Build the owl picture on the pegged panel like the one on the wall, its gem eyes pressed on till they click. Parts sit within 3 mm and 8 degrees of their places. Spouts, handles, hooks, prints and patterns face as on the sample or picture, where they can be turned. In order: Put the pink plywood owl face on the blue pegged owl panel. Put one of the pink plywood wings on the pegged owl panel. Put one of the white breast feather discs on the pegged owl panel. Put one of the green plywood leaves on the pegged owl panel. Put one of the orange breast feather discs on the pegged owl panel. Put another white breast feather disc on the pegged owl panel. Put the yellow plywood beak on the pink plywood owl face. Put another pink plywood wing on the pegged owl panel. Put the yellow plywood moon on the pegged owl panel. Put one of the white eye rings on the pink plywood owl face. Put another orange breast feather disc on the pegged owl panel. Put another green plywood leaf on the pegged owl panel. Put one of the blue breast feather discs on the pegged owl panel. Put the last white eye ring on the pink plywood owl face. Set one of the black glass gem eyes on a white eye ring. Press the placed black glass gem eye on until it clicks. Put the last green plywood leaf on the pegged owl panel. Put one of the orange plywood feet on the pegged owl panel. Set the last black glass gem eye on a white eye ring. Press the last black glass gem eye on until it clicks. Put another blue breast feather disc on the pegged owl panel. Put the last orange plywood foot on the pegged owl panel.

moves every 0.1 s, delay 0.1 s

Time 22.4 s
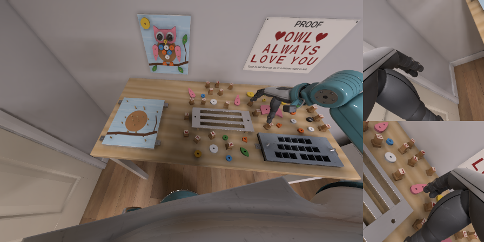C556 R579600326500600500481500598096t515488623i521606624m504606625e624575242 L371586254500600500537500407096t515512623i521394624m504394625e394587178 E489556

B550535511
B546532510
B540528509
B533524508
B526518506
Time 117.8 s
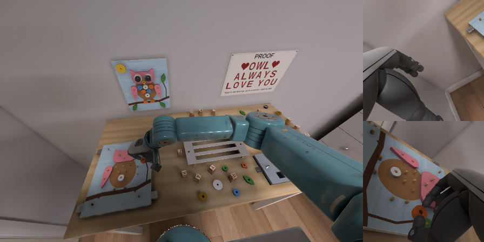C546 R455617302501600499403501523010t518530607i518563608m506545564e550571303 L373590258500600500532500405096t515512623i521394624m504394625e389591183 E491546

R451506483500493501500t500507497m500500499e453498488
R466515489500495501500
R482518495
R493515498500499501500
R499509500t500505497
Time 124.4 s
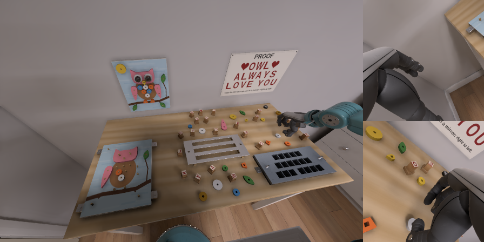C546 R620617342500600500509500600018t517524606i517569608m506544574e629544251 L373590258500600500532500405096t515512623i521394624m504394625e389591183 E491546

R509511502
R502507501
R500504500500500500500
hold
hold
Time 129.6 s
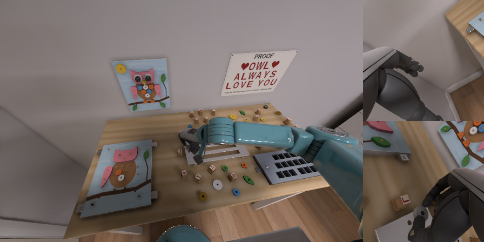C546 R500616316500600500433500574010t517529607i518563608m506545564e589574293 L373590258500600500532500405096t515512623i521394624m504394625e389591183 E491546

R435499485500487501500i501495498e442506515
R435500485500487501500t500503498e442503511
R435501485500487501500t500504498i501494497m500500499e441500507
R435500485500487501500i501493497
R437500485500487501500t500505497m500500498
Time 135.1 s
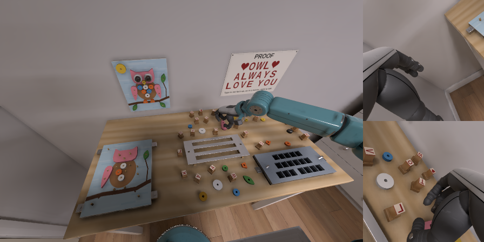C546 R550616353499600500451500587016t517526607i517568608m506544574e613559280 L373590258500600500532500405096t515512623i521394624m504394625e389591183 E491546

R558500526500510499500
R557500526500510499500
R556500526501509500500
R552501524501509500500
R541506518500507499500
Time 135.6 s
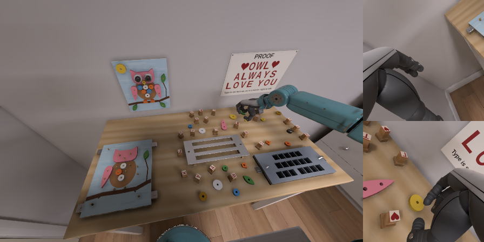C546 R584616368499600500469500595016t517526607i517568608m506544574e615557278 L373590258500600500532500405096t515512623i521394624m504394625e389591183 E491546

R527512512500505499500
R513513506
R504509502
R500505500
R500502500
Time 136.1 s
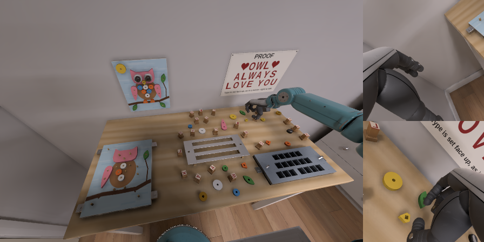C546 R594621372500600500475500597016t517526607i517568608m506544574e613559280 L373590258500600500532500405096t515512623i521394624m504394625e389591183 E491546

hold
hold
R498507501
R496514502
R497523502500499500500
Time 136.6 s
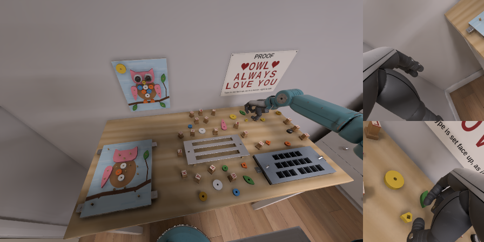C546 R593623373500600500475500597016t517526607i517568608m506544574e613559280 L373590258500600500532500405096t515512623i521394624m504394625e389591183 E491546

R498526501
R500521500
R499512500
R500504500
hold
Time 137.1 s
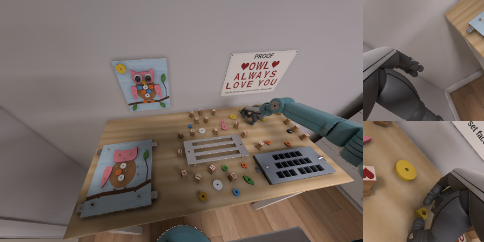C546 R592633373500600500474500596016t517526607i517568608m506544574e609564282 L373590258500600500532500405096t515512623i521394624m504394625e389591183 E491546

hold
hold
Rt501505500i501494500
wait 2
Ri500494499
Rt500501500i501494500
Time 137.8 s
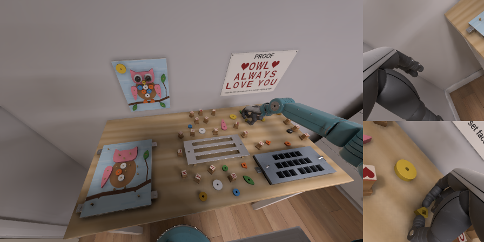C546 R593633373500600500474500596009t518530607i518563608m506544574e609564282 L373590258500600500532500405096t515512623i521394624m504394625e389591183 E491546

Rt500502500
Rt500499499i500500499
Rt500502498i500498498m500500499
R500501500t500505497i500496497m500500497
Rt501507497i501494497
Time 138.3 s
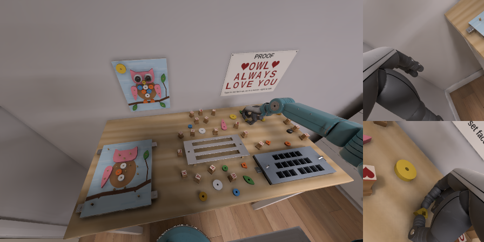C546 R593633373500600500474500597006t518531606i518559607m507544574e609564282 L373590258500600500532500405096t515512623i521394624m504394625e389591183 E491546

Rm500500497
Rt501506497i502492496m500500497
Rt500506497m500500497
Rm500500497
hold
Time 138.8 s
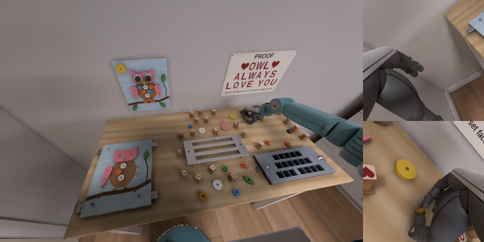C546 R593633373500600500474500597005t519532606i519559608m507544569e609564282 L373590258500600500532500405096t515512623i521394624m504394625e389591183 E491546

R500496500m500500497
R499488500
R494476498500499500500e508485496
R485467494500497500500m500500497
R472466488500495500500
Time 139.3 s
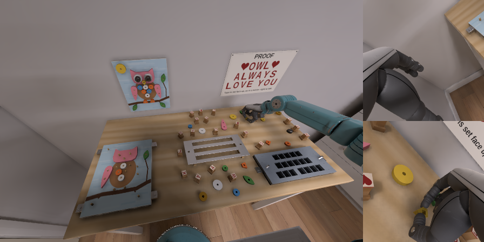C546 R592628373500600500473500596005t518532607i519559608m507544565e611562281 L373590258500600500532500405096t515512623i521394624m504394625e389591183 E491546

R457473482500492500500
R446483479500490500500
R442492477499489500500
R441498476499489501500
R440501476500488501500
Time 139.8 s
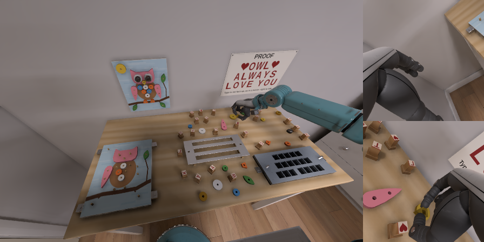C546 R569616363501600500460500591005t518532607i519559608m507544563e614557279 L373590258500600500532500405096t515512623i521394624m504394625e389591183 E491546

R440500476500488500500e489504512
R441500476499489500500e486504514
R440500476499489500500e482506516
R440501476500489500500e478509518
R440500476500489501500e476509519
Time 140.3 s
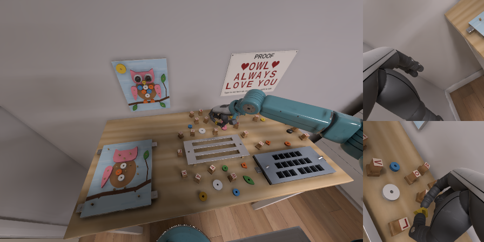C546 R537616351500600500442500581005t518532607i519559608m507544563e607560286 L373590258500600500532500405096t515512623i521394624m504394625e389591183 E491546

R441500476500488501500
R441499476500488500500
R441500476500489500500
R441500477500489500500
R441500477500489500500e458506517
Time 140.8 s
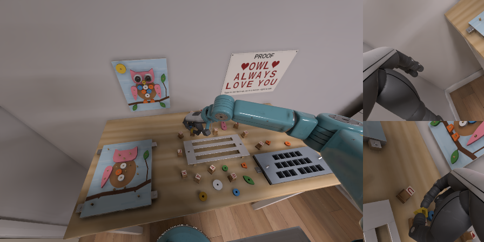C546 R506616338500600500426500567005t518532607i519559608m507544563e592565296 L373590258500600500532500405096t515512623i521394624m504394625e389591183 E491546

R441500477500489501500e456504516
R441500475500489501500
R441500476500489500500
R441499476500488500500
R441500476500488500500
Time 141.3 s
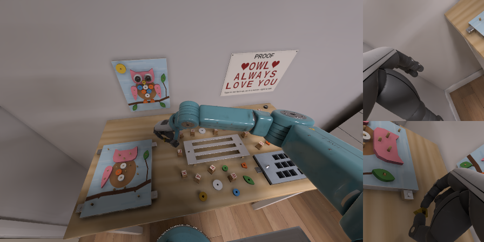C546 R474616325500600500414500551005t518532607i519559608m507544563e567569303 L373590258500600500532500405096t515512623i521394624m504394625e389591183 E491546

R441500476500489501500e446498500
R442500477500490501500
R443500477500490500500
R452504480500491500500e454491492
R467512487501493501500e469493493
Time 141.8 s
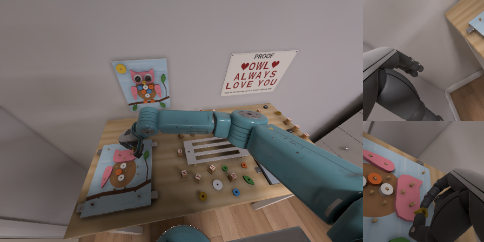C546 R443616313501600500405501533005t518532607i519559608m507544563e538568303 L373590258500600500532500405096t515512623i521394624m504394625e389591183 E491546

R482516494501496501500e483501494
R493513497e493505496
R499508500
hold
R501501500
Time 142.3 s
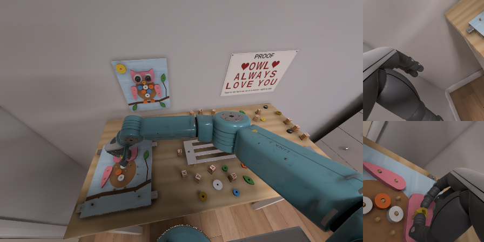C546 R433622309500600500403500526005t518532607i519559608m507544563e529567300 L373590258500600500532500405096t515512623i521394624m504394625e389591183 E491546

hold
hold
R500502500499503500500
R500505500499505500500
R500505500500504500500
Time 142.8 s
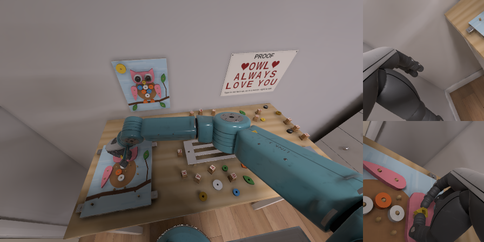C546 R434623309500600499404500529005t518532607i519559608m507544563e529568300 L373590258500600500532500405096t515512623i521394624m504394625e389591183 E491546

R500503500
R500503500
R500504500
R500506500
R500507500
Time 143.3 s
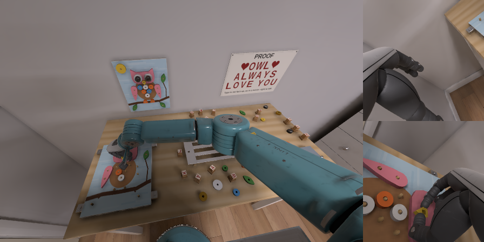C546 R434625309500600500405500531005t518532607i519559608m507544563e529569299 L373590258500600500532500405096t515512623i521394624m504394625e389591183 E491546

R500505500
hold
hold
Rt501504498i501493497m500501500
R500499500t500501499i500498499
R500498500t500499500i500501500m500499500
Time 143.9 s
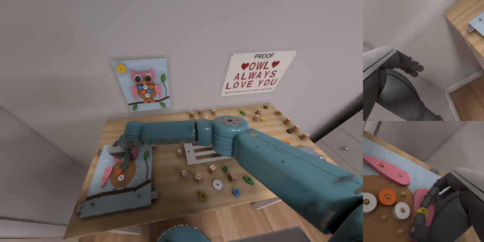C546 R434626309500600500405500531005t519532607i519559608m507545563e529570299 L373590258500600500532500405096t515512623i521394624m504394625e389591183 E491546

R500495500t500498500i500502500m500499500
R500489500t500497501i500502500
R501481500t500497501i500503500
R506468501t500498500i500503500m500500501
R512456503500501500500t499500499i499503499m500500505
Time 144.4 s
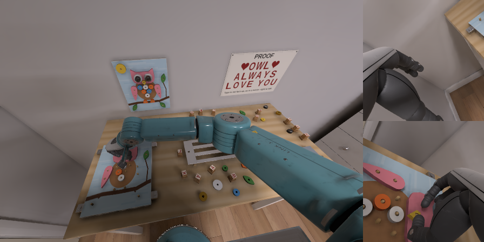C546 R434620309500600500405500531009t519529607i519562608m507544563e529568300 L373590258500600500532500405096t515512623i521394624m504394625e389591183 E491546

R525451505i499502500m500500507e524474516
R537451507500501500500m500501507e535472517
R548458510499502500500i499500500m500500506
R555466511499503499500m500500504
R560476511500503499500m500499503
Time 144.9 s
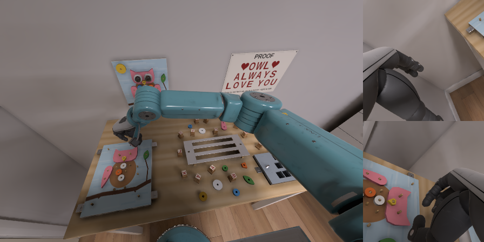C546 R452596313499600500406499533010t518529606i518565608m507544572e545556307 L373590258500600500532500405096t515512623i521394624m504394625e389591183 E491546

R563485511500504499500
R566493510499505500500
R567498509499506500500e564497487
R567501507499507499500
R567501506499509499500
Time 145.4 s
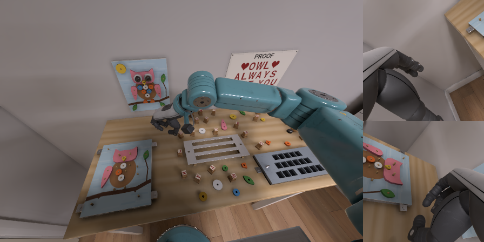C546 R485590318499600500409499542010t518529606i518564608m507543574e576553305 L373590258500600500532500405096t515512623i521394624m504394625e389591183 E491546

R567501504499510499500
R567501502500512499500
R567501499500513499500
R567501498499515500500
R567501496499516500500
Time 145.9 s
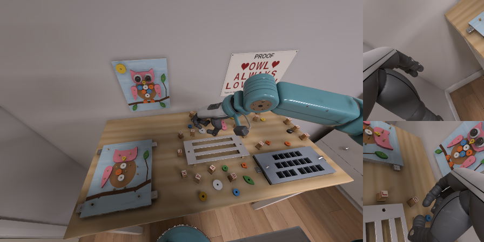C546 R521590319500600500420499560010t518529606i518564608m507543574e607552288 L373590258500600500532500405096t515512623i521394624m504394625e389591183 E491546

R566501494500517499500
R566500492500519499500
R566500491499520500500
R565500489499521500500
R565500488500522499500e513479434
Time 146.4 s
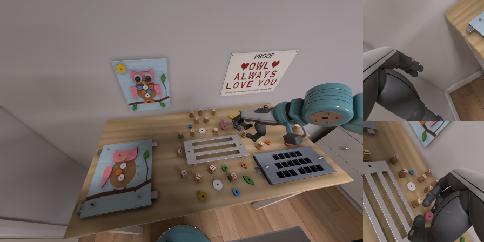C546 R559591314499600500448500585010t518529606i518564608m507543574e630541249 L373590258500600500532500405096t515512623i521394624m504394625e389591183 E491546

R565500487500523499500e506482436
R564500487500524500500
R562500486499523500500
R558500486499522499500
R548500489500519499500
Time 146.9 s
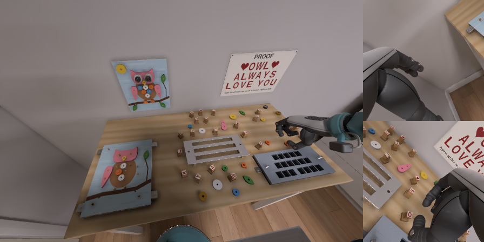C546 R589591308499600500483500599010t518529606i518564608m507543574e630534224 L373591258500600500532500405096t515512623i521394624m504394625e389591183 E491546

R537501491500514500500e493496478
R524501494500509500500e496500486
R513500497500505499500
hold
hold
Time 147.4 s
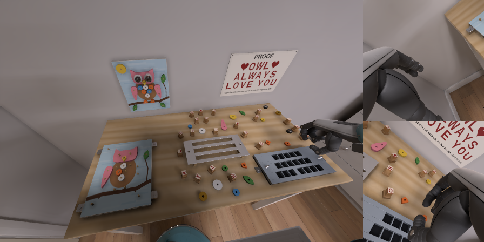C546 R604591304500600500503500600010t518529606i518564608m507543574e627531212 L373591258500600500532500405096t515512623i521394624m504394625e389591183 E491546

R500500501500500500500
hold
hold
B501495500
B502485500
B503474500
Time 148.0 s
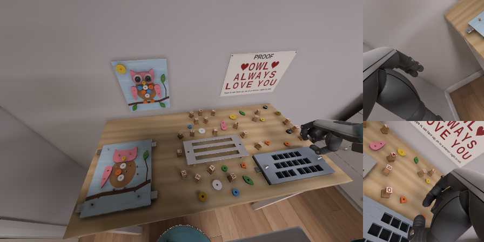C546 R604591304500600500503500600010t518529606i518564608m507543574e627531212 L373591258500600500532500405096t515512623i521394624m504394625e389591183 E491546

B504463501
B505454501
R501500500 B506448500
B507442500
B507438501
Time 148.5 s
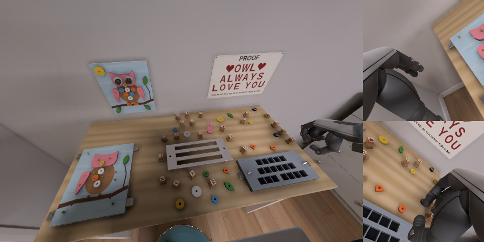C546 R604591304500600500503500600010t518529606i518564608m507543574e624531211 L373591258500600500532500405096t515512623i521394624m504394625e386591182 E491546

B508435501
B508434500
B507436500
B507439501
B507444501
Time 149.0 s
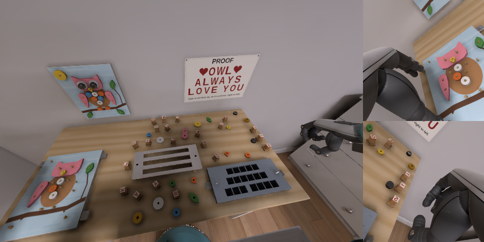C546 R604591304500600500503500600010t518529606i518564608m507543574e624531211 L373591258500600500532500405096t515512623i521394624m504394625e386591182 E491546

R499500500 B506450500
B505458500
B504467500
B502477501
B501488500
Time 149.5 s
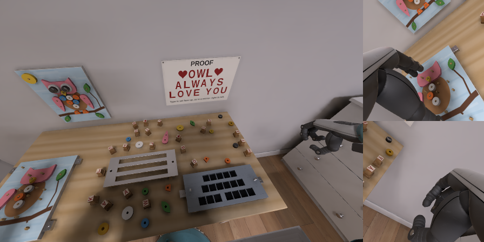C546 R604591304500600500503500600010t518529606i518564608m507543574e626531212 L373590258500600500532500405096t515512623i521394624m504394625e387591183 E491546

hold
hold
hold
hold
hold
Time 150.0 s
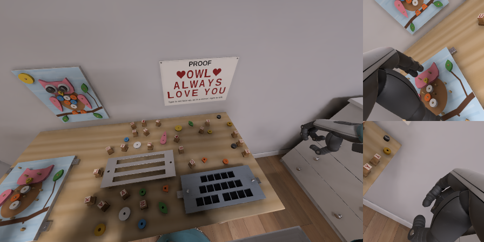C546 R604591304500600500503500600010t518529606i518564608m507543574e627531212 L373591258500600500532500405096t515512623i521394624m504394625e389591183 E491546

hold
hold
E507500
E529500
E560500
E588500
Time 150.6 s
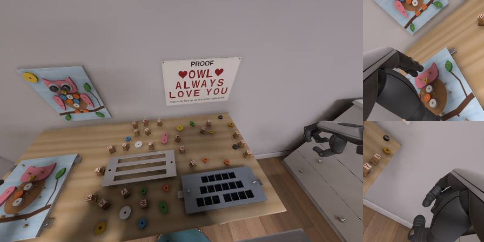C546 R609591297500600500509500600010t518529606i518564608m507543574e626531203 L375591266500600500525500403096t515512623i521394624m504394625e386591190 E495546

E601500
E592500
E564500
hold
hold
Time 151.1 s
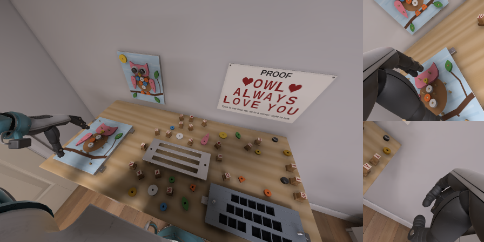C546 R628591243500600500550500586010t518529606i518564608m507543574e604531151 L403591313500600500483500402096t515512623i521394624m504394625e381591240 E520546

hold
hold
hold
hold
L507500504500502500500t500499500i500501500m500501500
L516500509500505500500t500494501i500506501m500507500
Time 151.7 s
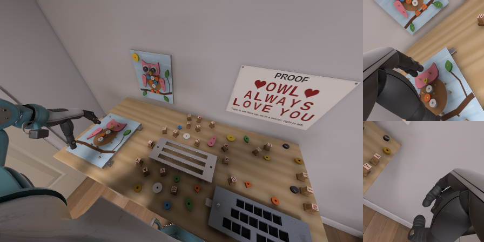C546 R628591237500600500554500584010t518529606i518564608m507543574e601531146 L407591317500600500478500403096t515512623i521394624m504394625e382591246 E523546

L528500516500508500500t500489501i500511501m500512500
L538500521500510500500t500485501i500514501m500512500
L547500526500512500500t500487500i500512500m500512500
L553500529500514500500t500488500i500511500m500512500
L557499529501514499500t500488500i500511500m500512500
